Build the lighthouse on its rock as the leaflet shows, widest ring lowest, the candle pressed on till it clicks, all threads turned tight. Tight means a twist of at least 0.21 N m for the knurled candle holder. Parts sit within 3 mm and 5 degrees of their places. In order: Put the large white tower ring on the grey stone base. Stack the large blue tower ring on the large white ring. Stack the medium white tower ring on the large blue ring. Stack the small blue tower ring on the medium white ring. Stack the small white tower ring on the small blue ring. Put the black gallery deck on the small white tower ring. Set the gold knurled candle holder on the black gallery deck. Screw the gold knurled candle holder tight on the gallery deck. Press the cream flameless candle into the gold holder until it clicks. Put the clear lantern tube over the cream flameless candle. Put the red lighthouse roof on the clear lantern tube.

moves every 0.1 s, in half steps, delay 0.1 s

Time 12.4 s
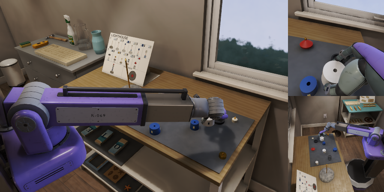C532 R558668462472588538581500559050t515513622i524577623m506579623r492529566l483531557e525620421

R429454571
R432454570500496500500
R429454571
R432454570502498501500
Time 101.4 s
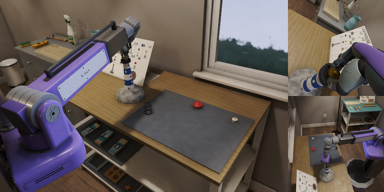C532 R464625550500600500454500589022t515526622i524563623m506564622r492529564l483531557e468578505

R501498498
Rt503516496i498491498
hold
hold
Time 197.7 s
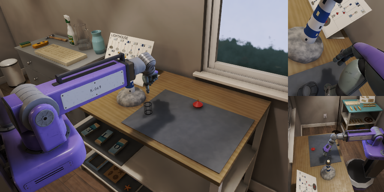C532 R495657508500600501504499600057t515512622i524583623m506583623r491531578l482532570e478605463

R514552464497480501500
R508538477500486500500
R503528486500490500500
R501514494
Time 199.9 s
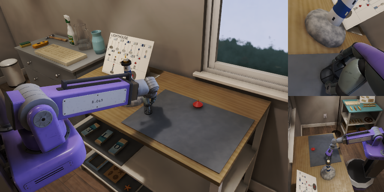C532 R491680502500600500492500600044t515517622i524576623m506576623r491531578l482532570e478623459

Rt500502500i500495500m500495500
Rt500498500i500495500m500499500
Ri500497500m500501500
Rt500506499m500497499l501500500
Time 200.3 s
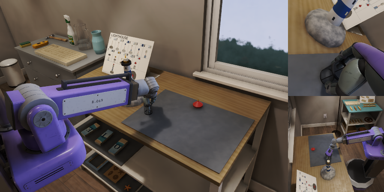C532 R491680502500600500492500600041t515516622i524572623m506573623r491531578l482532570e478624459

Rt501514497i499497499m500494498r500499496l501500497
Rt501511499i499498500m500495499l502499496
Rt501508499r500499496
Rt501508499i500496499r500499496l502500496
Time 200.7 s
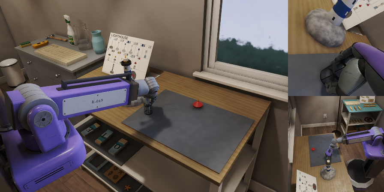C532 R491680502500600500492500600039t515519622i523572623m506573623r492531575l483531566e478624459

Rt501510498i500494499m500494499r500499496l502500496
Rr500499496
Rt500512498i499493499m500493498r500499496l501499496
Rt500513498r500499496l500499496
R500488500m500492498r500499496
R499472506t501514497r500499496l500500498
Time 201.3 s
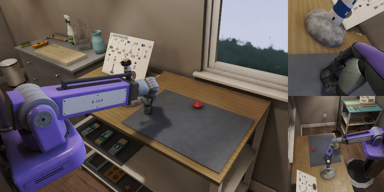C532 R491680502500600500492500600038t515519622i524571623m507572623r492529569l484530560e478623459

R497452519500504500500r500500496l500501498
R496434534500512500500r500500496
R494416542500516500500t501515497i499493499m499492498
R491408543500518500500r500500497
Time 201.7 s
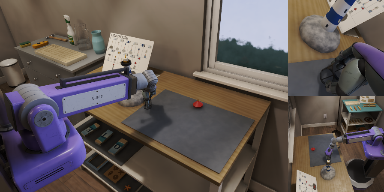C532 R490669507500600500498500600038t515519622i524571623m507572623r492529566l483531557e476612464

R488402541500520500500t502517496i499492499m499491497
R487400538502520501500
R486398536502522501500
R482398534500522500500
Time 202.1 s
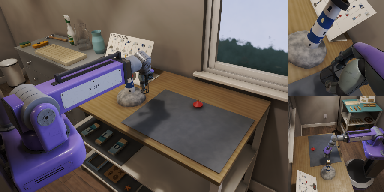C532 R488648516500600500512500599037t516519622i524571623m506571623r492528565l483531557e470595471

R482400531500522500500
R480400530502522501500
R476400533502524501500
R471402534500524500500
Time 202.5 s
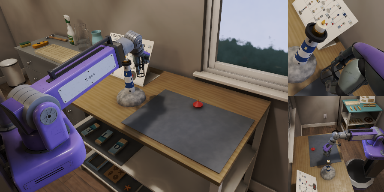C532 R484629523500600500526500596037t516519622i524571623m506571623r492528565l483531557e465583475

R467408537501524498500
R461418540500524500500t500516497
R457440543500520500500
R456468545500518500500
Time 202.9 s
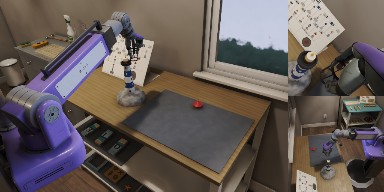C532 R476608532500600500545500589038t515519622i524571623m506571623r492528565l483531557e453564486

R462490539502514501500
R472504528502510501500
R483506516500506500500
hold
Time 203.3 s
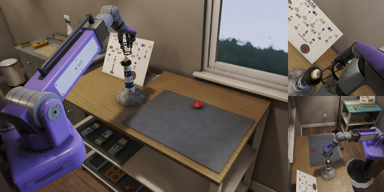C532 R469607540500600500554500584038t515519622i524571623m506571623r492528565l483531557e447564493

hold
R501498498
hold
R495504502
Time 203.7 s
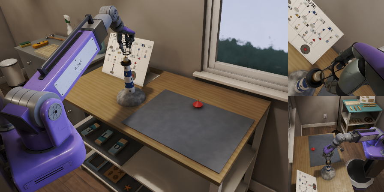C532 R468607541500600500554500584038t515519622i524571623m506571623r492528565l483531557e447564493

R485516508
R484528510499500497500
R490534506497500496500
R496532500495500493500
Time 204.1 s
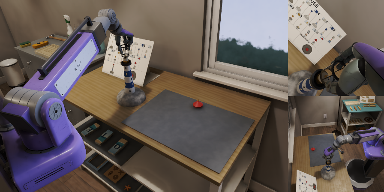C532 R466612542501600499554500584038t515519622i524571623m506571623r492528565l483531557e445567495

R496524500494500490500
R496518500494500490500
R498514499494500490500
R498508499495500493500
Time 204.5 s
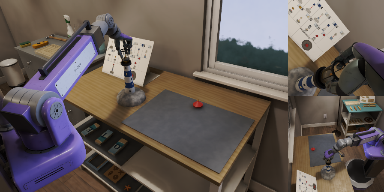C532 R465617543509599494554501584038t515519622i524571623m506571623r492528565l483531557e441572497

hold
hold
hold
R502502496
R502506496
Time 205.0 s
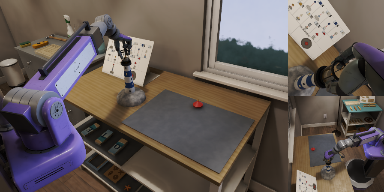C532 R465618543510599493554501584038t515519622i524571623m506571623r492528565l483531557e440573498

R501506498
R501506498
R498504499
R496500500
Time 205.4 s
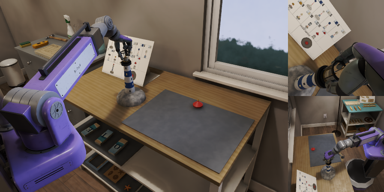C532 R465620543510599493554501584038t515519622i524571623m506571623r492528565l483531557e440574498

R498498499504500502500
R502500496507500508500t500517496m501492498
R505500494509500514500
R508500493509500514500
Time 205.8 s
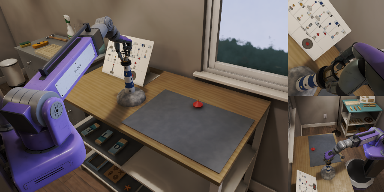C532 R465620543508600495554500584038t515519622i524571623m506571623r492528565l483531557e441575497

R505502494508500511500
R505504496
R502504496
R501504498
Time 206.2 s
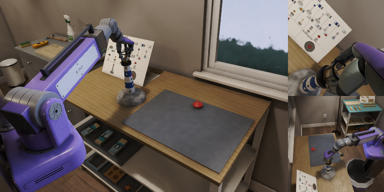C532 R466621543500600500554500584038t514519622i524571623m507572623r492528565l483531557e444575494

R499504497t503517496
R499504497
hold
R501498498
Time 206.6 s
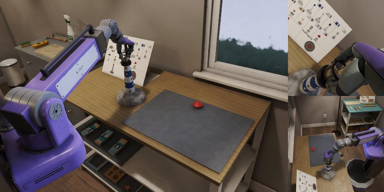C532 R466622543500600500554500584037t514519622i524571623m507572623r492528565l483531557e444576494

hold
hold
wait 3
Rt501513497i499494499m499493498
R499496497t500504500i500498500m500498500r500500499
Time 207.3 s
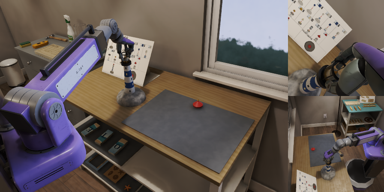C532 R466622543500600500554500584038t515519622i524571623m507572623r492528565l483531557e444576494

Rt500499500i500501500m500501500r500500501
R501498498r499500500
Ri500501500m500501500r500500499
Rt500499500i500501500m500501500r500500499
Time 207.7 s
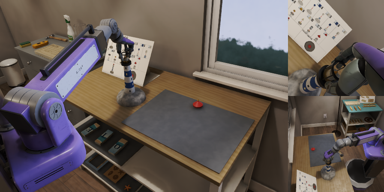C532 R466621543500600500554500584041t515517622i524572623m507573623r492528565l483531557e444576494

Rt500497500i500503500m500503500
hold
Rt500501500i500501500m500501500r500500502l500500502
Rt500499500i500504500m500503500r500500505
R500496496t500496500i500507500m500506500r499502509l500500509
R505494494t500492500i500510500m500510500l500500506
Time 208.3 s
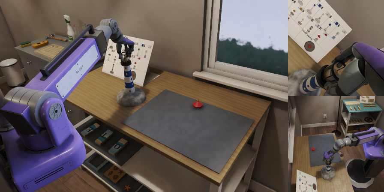C532 R466621543500600500554500584045t515515622i524575623m507576623r492528567l483531558e444576494

R514490490t500491500i500510500m500510500r499502507l500501509
R535494480t500494500r500501503
R559504465t500498500r500501503l499501505
R579516457
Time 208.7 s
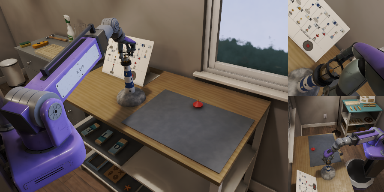C532 R469620541500600500554500584066t515506622i524587623m507587623r491531576l483531567e447575493

R590526452l500501502
R597532452l500501502
R599536452
R599540457
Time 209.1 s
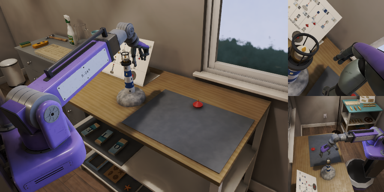C532 R490626530500600500554500584067t515506622i524588623m507588623r491531578l482532570e467581484

R597544460
R596544462
R595546464
R595548466
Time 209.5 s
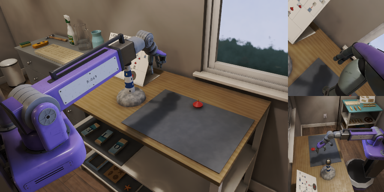C532 R509635523499600500554500584067t515506622i524588623m507588623r491531578l482532570e480587479

R594548468
R596550467
R596552467
R594552468
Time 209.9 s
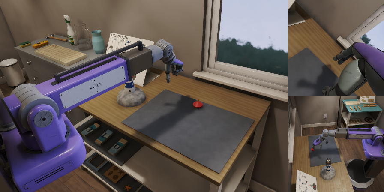C532 R532648516499600500554501584067t515506622i524588623m507588623r491531578l482532570e503598474

R591552468
R591552468
R589552468
R579548469
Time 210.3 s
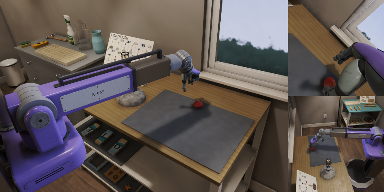C532 R552659509499600500554500584067t515506622i524588623m507588623r491531578l482532570e521608470

R563540474
R547534479
R530528486
R514516491
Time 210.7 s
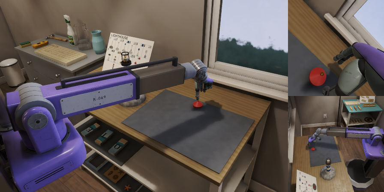C532 R564668505500600500554500584067t515506622i524588623m507588623r491531578l482532570e531615467

R505506496
hold
R498498499
hold
hold
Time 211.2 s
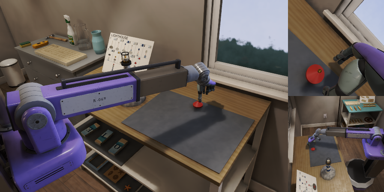C532 R566670504500600500554500584067t515506622i524588623m507588623r491531578l482532570e532616467

hold
R496496498
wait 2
R497500501t500501500i500502500
R487516507t500503500i500499500m499498500
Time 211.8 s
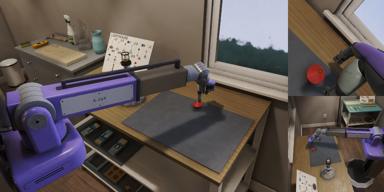C532 R565670504500600500554500584067t515506622i524588623m507588623r491531578l482532570e531616467

R478534511i500501500
R477550513t500508499i499498500m500496499r500499497l501500499
R481560510t500501500i500498500m500499500r500500499l501500500
R488550505t500503499m500498499
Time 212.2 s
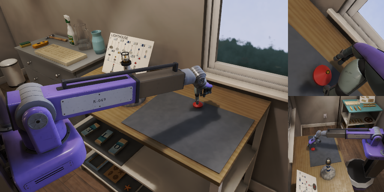C532 R561679507500600500554500584060t515511622i524588623m506585623r491531577l482532570e528625469

R494532499t500497500i500499500m500501500r500500501
R498512499
R498502499
hold
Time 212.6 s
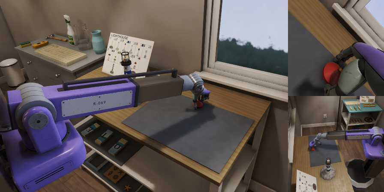C532 R561685507500600500554500584061t515510622i524586623m506586623r491531578l482532570e527629470

R499498497
Rt500501500i500499500m500498500
Rt500504500i500495500m500495500
hold
Rt500504500i500496500m500495500
Ri500496500m500495500
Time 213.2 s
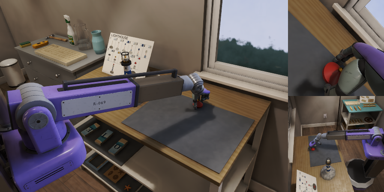C532 R560685507500600500554500584054t515513622i524582623m506581623r491531579l482532570e527629470

Rt500502500i500495500m500495500
Rt500501500m500499500
Rt500498500i500495500m500501500
Rt500504500i500499500m500498500r500500499
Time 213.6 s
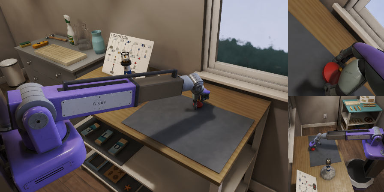C532 R560685507500600500554500584051t515513622i524578623m506579623r491531579l482532570e527629470

Rt501510499i500496500m500494499r500499497l501500498
Rt501517497i499494499m500491498r500499496l501499496
Ri499493499r500499496l502499496
Rt501517497i499491499m500491498r500499496l502499496
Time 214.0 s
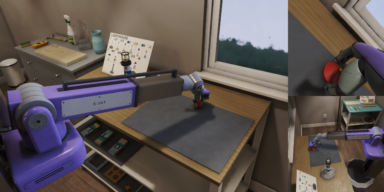C532 R560685507500600500554500584048t515514622i524577623m506578623r492531577l482532568e527629470

Rt501516497r500499496l501499496
Rr500499496l501499496
Rr500499496l501499496
Rr500499496l501500497
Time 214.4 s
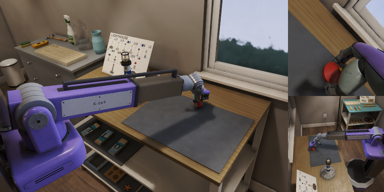C532 R560685507500600500554500584047t515515622i524577623m506577623r492529571l484530562e527629470

R496496498
R487482502r500499496l500500498
R474464507
R452448514r500500496l500501498
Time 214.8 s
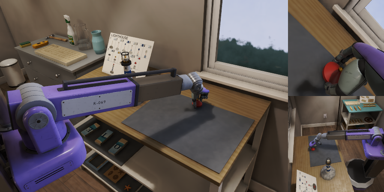C532 R558681508500600500554500584047t515515622i524577623m506577623r492528568l484530558e525626470

R433436521
R422426525
R419422525r500500497
R420422524
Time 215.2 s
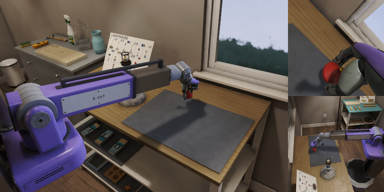C532 R545669513500600500554500584047t515515622i524577623m506577623r492528566l483531557e514617473

R422420525
R424418526
R424416524
R424416524
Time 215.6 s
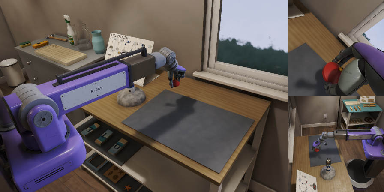C532 R528652518500600500554500584047t515515622i524577623m506577623r492528565l483531557e498603476

R423416523
R424416524
R425416522
R424418524
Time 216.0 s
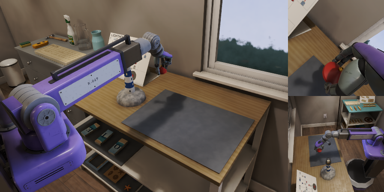C532 R512634524501600500554500584047t515515622i524577623m506577623r492528565l483531557e484588480

R424420526
R421422526
R419426525
R414434527
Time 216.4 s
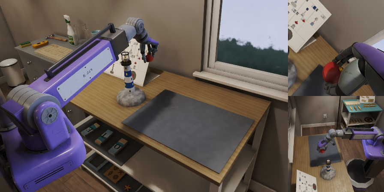C532 R495617530500600500554500584047t515515622i524577623m506577623r492528565l483531557e470574484

R415446530
R420466528
R431484525
R448498518
